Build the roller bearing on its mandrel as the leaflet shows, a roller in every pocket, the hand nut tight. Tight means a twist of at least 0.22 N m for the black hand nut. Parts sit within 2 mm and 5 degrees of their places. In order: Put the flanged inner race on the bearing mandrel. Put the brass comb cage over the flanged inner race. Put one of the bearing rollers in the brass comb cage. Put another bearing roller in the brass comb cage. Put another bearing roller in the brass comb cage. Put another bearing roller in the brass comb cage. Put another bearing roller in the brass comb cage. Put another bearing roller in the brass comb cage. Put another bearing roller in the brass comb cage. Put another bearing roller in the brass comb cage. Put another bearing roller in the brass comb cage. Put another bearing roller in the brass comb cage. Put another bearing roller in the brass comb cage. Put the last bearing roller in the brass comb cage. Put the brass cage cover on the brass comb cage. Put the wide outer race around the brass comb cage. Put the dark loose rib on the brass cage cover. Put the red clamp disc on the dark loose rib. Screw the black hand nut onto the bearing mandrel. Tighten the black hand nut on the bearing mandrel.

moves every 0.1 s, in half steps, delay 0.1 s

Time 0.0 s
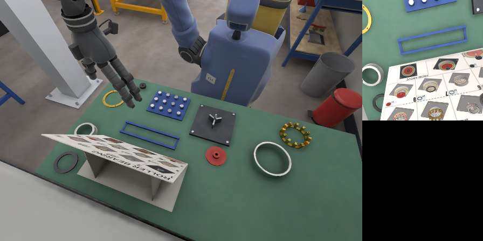C556 R447594340500600500582500442152t500408677i515590678m485590678e470522452

R504498501
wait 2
Re483494500
Re474490501
Re470488502
R502502501e469488504
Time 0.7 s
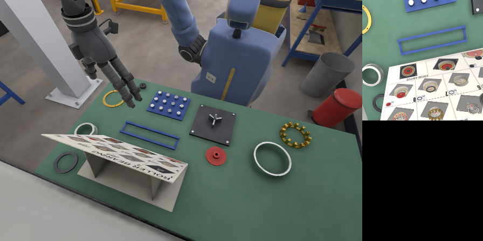C556 R447594340500600500582500442152t500408677i515590678m485590678e467520452

Re466484505
Re463482504
Re460480505
Re458480504
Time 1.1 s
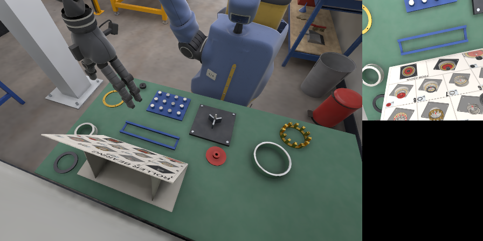C556 R447594340500600500582500442152t500408677i515590678m485590678e460515454

Re459480502
Re461480501
Re463480502
Re464480500
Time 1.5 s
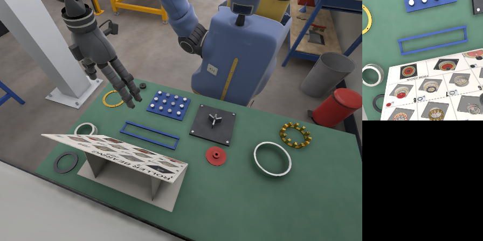C556 R447594340500600500582500442152t500408677i515590678m485590678e453510454

Re467480499
R506496500e468480499
Re468480499
Re469480497
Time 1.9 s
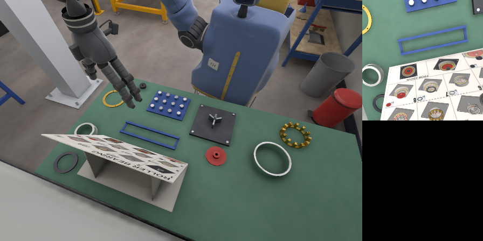C556 R447594339500600500582500442152t500408677i515590678m485590678e447505454

Re471480498
Re474480497
Re475482498
R504496501e480488497
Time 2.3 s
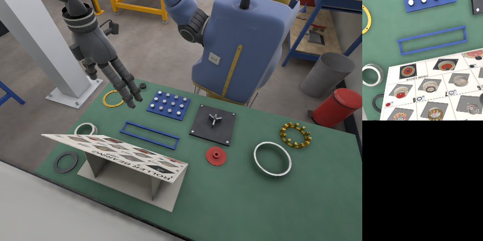C556 R447594339500600500581500442152t500408677i515590678m485590678e442500454

Re485492499
hold
R502494501e492498497
hold
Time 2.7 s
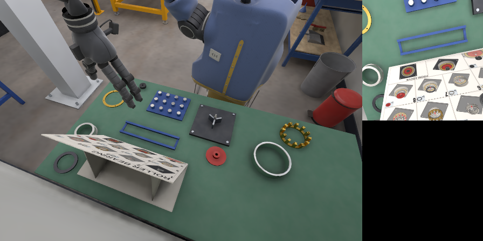C556 R447594340500600500582500442152t500408677i515590678m485590678e440498454

hold
R504498501
hold
hold
B498499504
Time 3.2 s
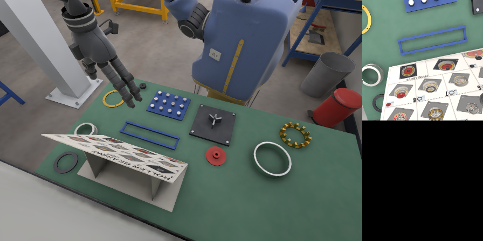C556 R447594340500600500582500442152t500408677i515590678m485590678e440498454

B492496514
B484492528
B476489542
B469485553
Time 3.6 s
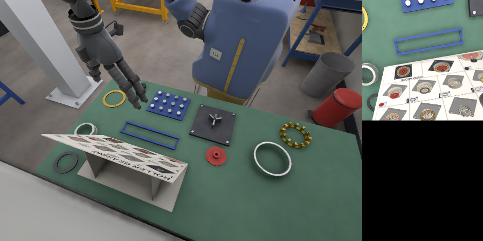C556 R456594337500600500585500447152t500408677i515590678m485590678e442498450

B464482562
B462481568
B461480571
B461480569
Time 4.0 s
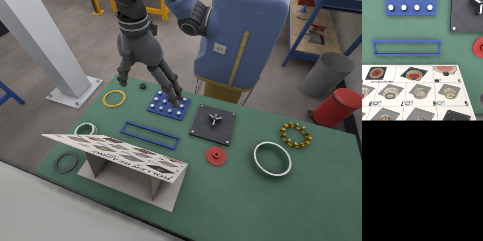C556 R484594334500600500594500465152t500408677i515590678m485590678e448498441

B463482564
B468484556
B474487545
B481491532
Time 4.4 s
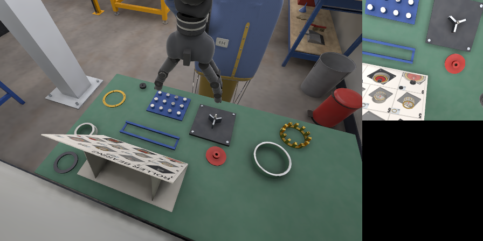C556 R510594336500600500599500483152t500408677i515590678m485590678e455498435

B490495518
hold
hold
hold
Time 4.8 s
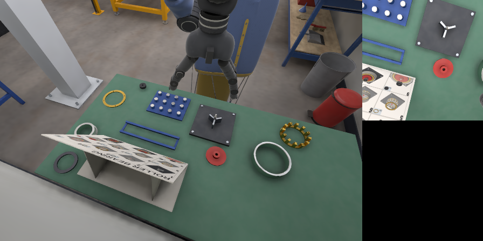C556 R517594337500600500599500488152t500408677i515590678m485590678e456498434

hold
R502496505
hold
hold
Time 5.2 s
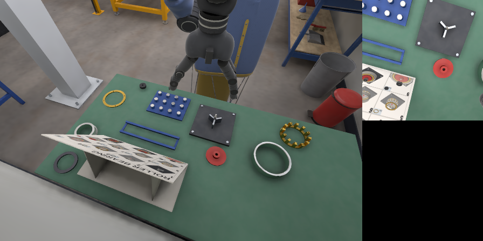C556 R516594337500600500599500488152t500408677i515590678m485590678e456498434

Re496498492
hold
R503498503e493496491
Re491496490
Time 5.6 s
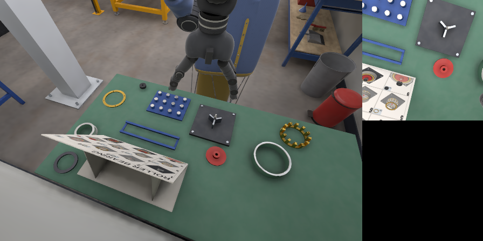C556 R516594337500600500599500488152t500408677i515590678m485590678e455497433

Re491492490
Re491492490
Re491492490
Re490490488
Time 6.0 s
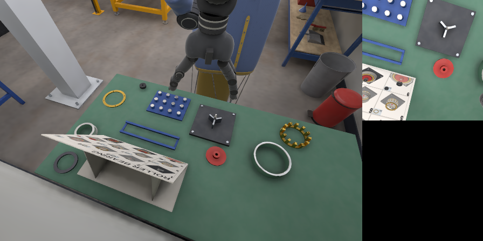C556 R516594337500600500599500488152t500408677i515590678m485590678e454495432

Re488488487
Re488488485
Re488488485
Re488486485
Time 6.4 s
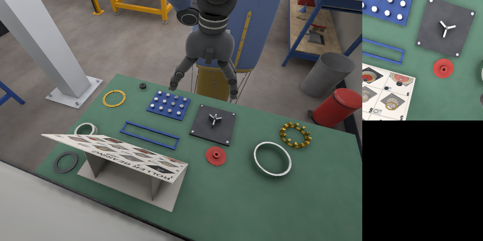C556 R516594337500600500599500488152t500408677i515590678m485590678e452491430

Re486484485
Re486484485
R503500503e487484483
Re485482482
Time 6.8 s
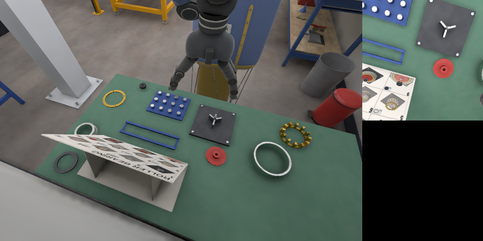C556 R516594337500600500599500488152t500408677i515590678m485590678e449487427

Re485480482
Re488482481
Re488482481
Re488480481
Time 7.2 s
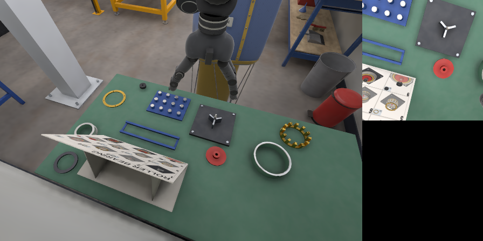C556 R516594337500600500599500488152t500408677i515590678m485590678e447482423

Re488480481
Re488482481
Re490482481
Re490482481
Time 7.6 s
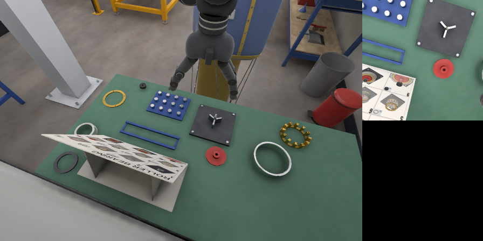C556 R516594337500600500599500488152t500408677i515590678m485590678e446476419

Re490482481
R503496503e490482481
Re490482480
Re492482480
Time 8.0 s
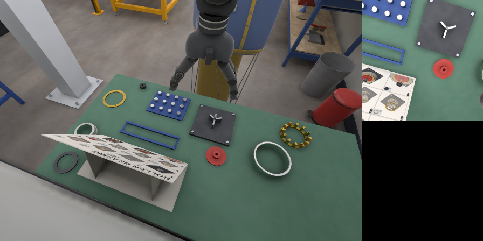C556 R516594337500600500599500487152t500408677i515590678m485590678e444471415

Re492482482
Re492482480
Re492482480
Re492482480
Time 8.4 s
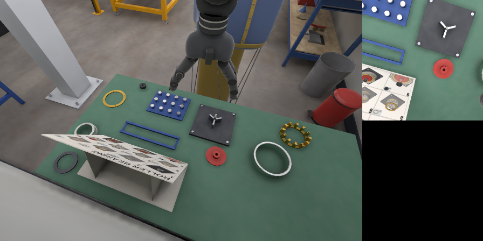C556 R516594337500600500599500487152t500408677i515590678m485590678e443466411

R503496503e492482480
Re492482480
Re494482481
Re495484479
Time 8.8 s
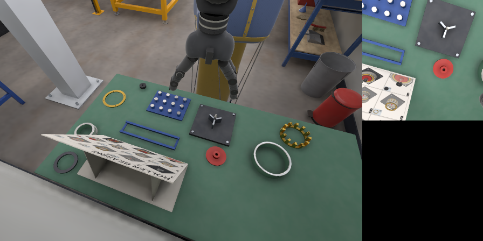C556 R516594337500600500599500488152t500408677i515590678m485590678e443461407

Re495484479
Re495484479
Re495484479
Re497484480
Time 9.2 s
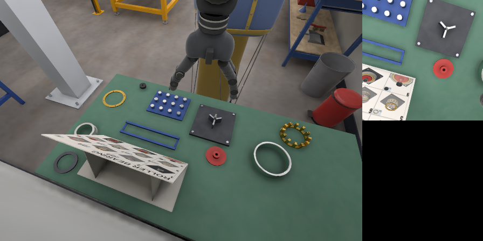C556 R516594337500600500599500488152t500408677i515590678m485590678e443457403

R503496503e496484482
Re496486482
Re496486482
Re497486480
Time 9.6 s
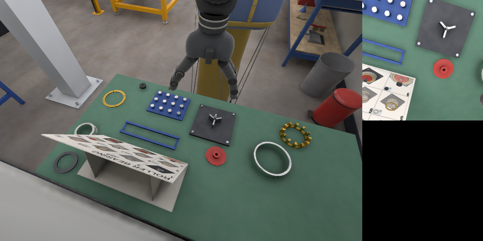C556 R516594337500600500599500488152t500408677i515590678m485590678e443452399

Re497486480
Re498488482
R503496503e497490486
Re496492488
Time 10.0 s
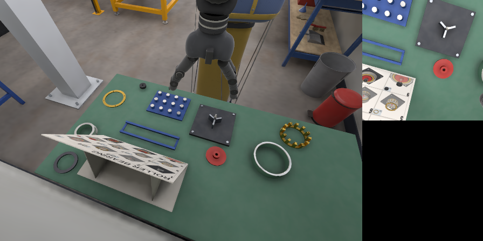C556 R516594337500600500599500488152t500408677i515590678m485590678e443448395

Re498494489
R504496501e498496489
Re497496490
Re497496490
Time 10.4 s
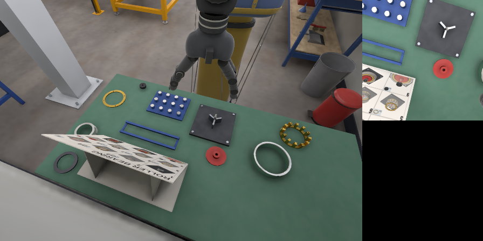C556 R516594337500600500599500488152t500408677i515590678m485590678e443446393

Re496496492
hold
Re498500495
hold
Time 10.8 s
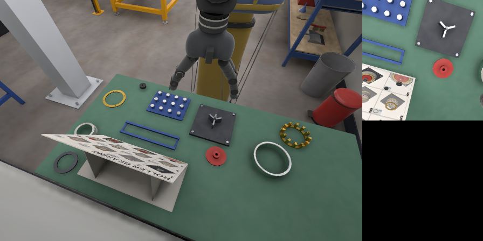C556 R516594337500600500599500488152t500408677i515590678m485590678e443445391

Re498500495
R503496503
hold
hold
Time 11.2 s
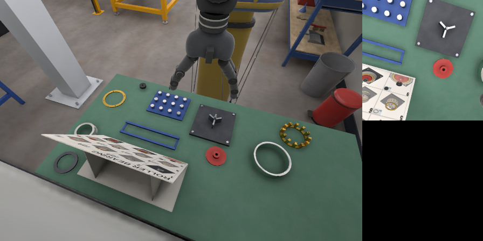C556 R517594337500600500599500488152t500408677i515590678m485590678e443445391

hold
R476508508500494500500t500505500i500495500m500495500e458536504
R448522513500488500500t500512500i500488500m500488500e416572514
R425534520500482500500e392598527
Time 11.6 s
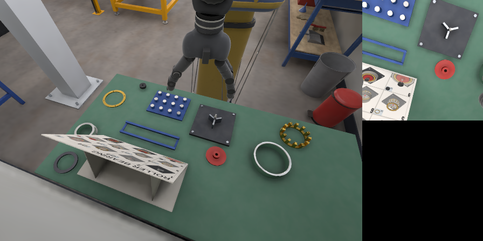C556 R511597338500600500600500492148t500414677i515585679m485585679e434452393

R411540523500478500500t500510499i500490499m500490499e388610539
R408542524500478500500t500507499i500489499m500489499e398600548
R413542524499478502500t500507500i500489500m500489500e409592552
R415540523499478502500t500506500i500489500m500489500
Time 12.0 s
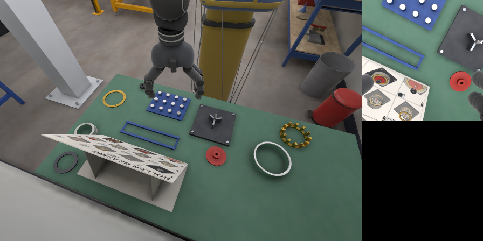C556 R490607343501600500600499510122t500425676i515570678m485570678e411474403

R413542522499478502500t500507500i500494500m500494500
R412542521499478502500t500507500i500495500m500495500e435562562
R407542522499478502500t500501500i500499500m500499500e436566566
R405542521497478501500t500503501i500493500m500493500e449542565
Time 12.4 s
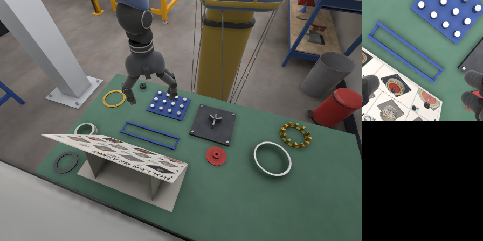C556 R469617348500600500596500527109t500432677i515564678m485564678e397486417

R408540518497478501500t500501500i500499500m500499500e457534561
R409540516500478500500t500503500i500498500m500498500e457556561
R410540514500478500500t500503499i500502500m500502500e459556562
R407542511499478502500e464552559
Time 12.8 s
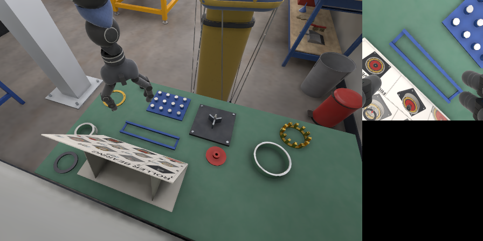C556 R447627351501600501590499543104t500434677i515561678m485561678e388496431

R407540509497478501500e469550557
R407542509499478502500
R406542507499478502500
R408542501497478501500e486534533
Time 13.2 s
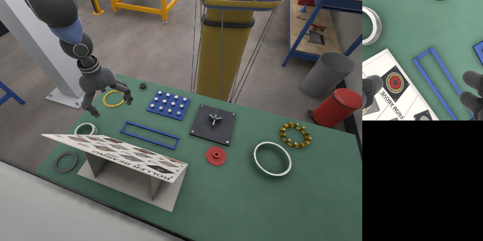C556 R425637353501600501581499559103t500436676i515562678m485562678e383504441

R408538495497478501500e488536528
R406540490499480502500
R408540484497480501500
R411544483497480503500
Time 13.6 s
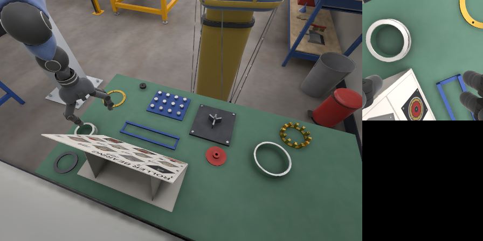C556 R404647351501600501570499571103t500436676i515562678m485562678e381510445

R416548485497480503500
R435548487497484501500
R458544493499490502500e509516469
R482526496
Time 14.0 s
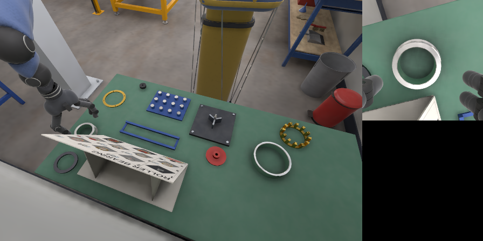C556 R388658348501600501561499579103t500436676i515562678m485562678e382513441

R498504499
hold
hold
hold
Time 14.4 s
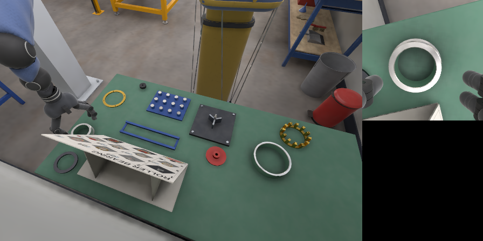C556 R388659348500600500561500580103t500436676i515562678m485562678e382514441

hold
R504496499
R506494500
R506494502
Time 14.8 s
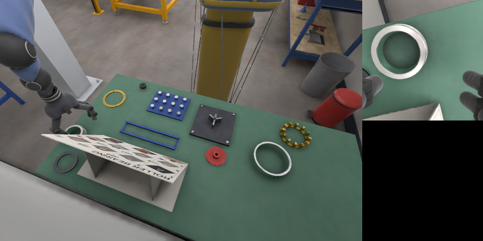C556 R388659347500600500561500580103t500436676i515562678m485562678e383514440

hold
hold
R476506496
R448514490
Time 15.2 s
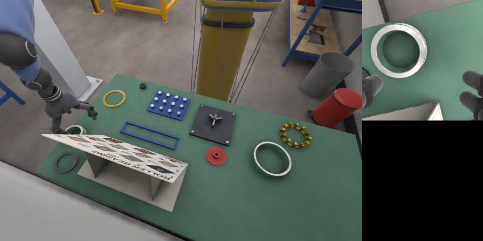C556 R386660347500600500561500579104t500436676i515562678m485562678e383514440

R440518489
R445516489
R468508495
R491498501
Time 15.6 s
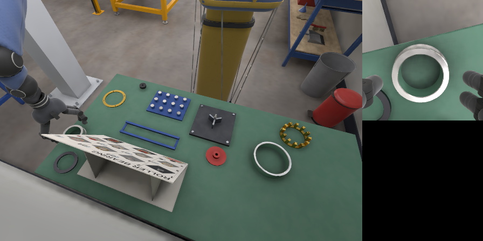C556 R374664344501600501561499579104t500436676i515562678m485562678e384517437

hold
hold
hold
hold
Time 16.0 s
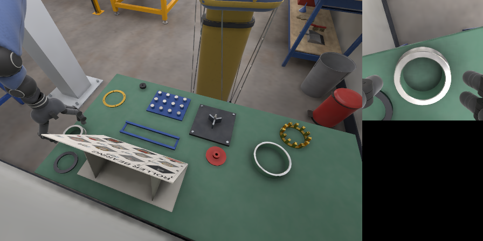C556 R374664345500600500561500580104t500436676i515562678m485562678e384517437

R503516499499500502500
R503534499501500504500
R504536501
R504528501
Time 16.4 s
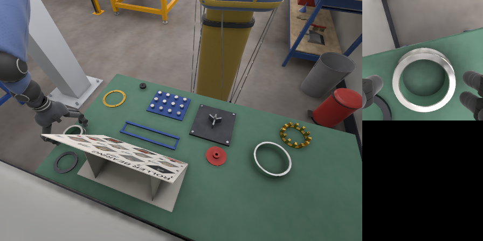C556 R375670344498600501561500580104t500436676i515562678m485562678e386520434

R501512503
hold
R503496503
hold
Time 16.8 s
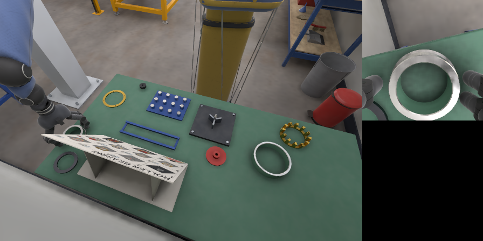C556 R374672344498600501561500580104t500436676i515562678m485562678e386521433

Rt500505500i500495500m500495500
hold
Rt500505500i500495500m500495500
Ri500495500m500495500
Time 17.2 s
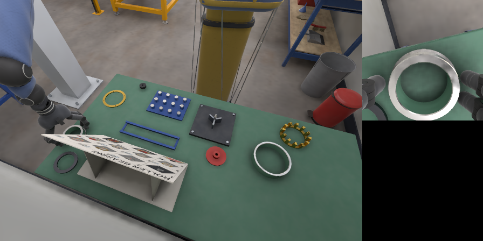C556 R374672344498600501561500580095t500440676i515558678m485558678e386521433

Rt500502500i500495500m500495500
Rt500502500i500495500m500495500
Rt500503500i500495500m500495500
Rt500504500i500499500m500499500
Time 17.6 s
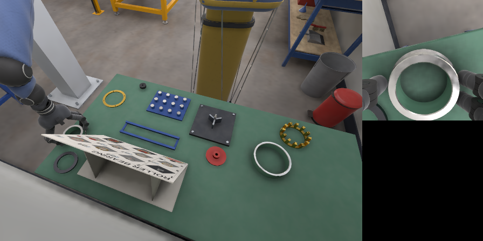C556 R374672344498600501561501580088t500443676i515554678m485554678e386521433

Rt500505500m500501500
Rt500505500m500501500
Rt500501500i500499500m500499500
Rt500509500i500492500m500491500
Rt500518498i500484499m500484499
Rt500525497i500479498m500479498
R501490503
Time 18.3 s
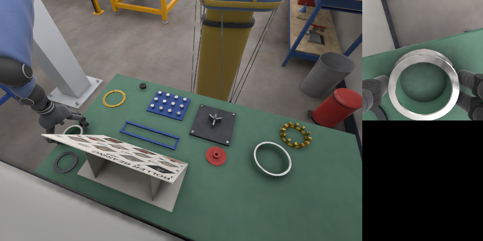C556 R374672344498600501561501580082t500448676i515552678m485552678e386521433

R501468503t500526496i500479498m500479498
R504438501
R509408503
R521392507
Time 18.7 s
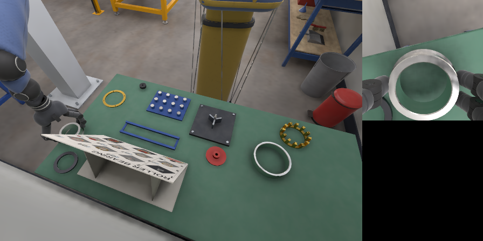C556 R375662344498600500561501580081t500448676i515552678m485552678e383516438

R542398513
R565416519
R582446525e494482517
R595468530e496490511
